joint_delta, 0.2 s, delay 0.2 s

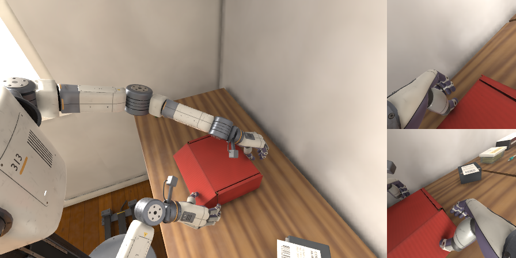R joints 6 21 -42 117 -24 -72 122, 507 -77 59, 57 52 -64, 61 -79 -10, 70, tips 16 4 124, 21 90 126, 4 90 125, -12 90 122, -27 91 108. L joints 68 11 -82 53 34 -38 48, 762 12 79, 23 -7 -97, -93 26 -24, 16, tips 14 -33 123, 21 -64 125, 4 -65 125, -12 -65 122, -28 -67 109. Torso joints 781. Camera 383 -387 735, 21 69 -69, 94 -35 -6

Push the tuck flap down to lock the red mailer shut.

R554458478430468433455487t495509500i500500500m500500500r500501500l500500500 L497497499493499504501507t501507501m500500500r500500500l500500500
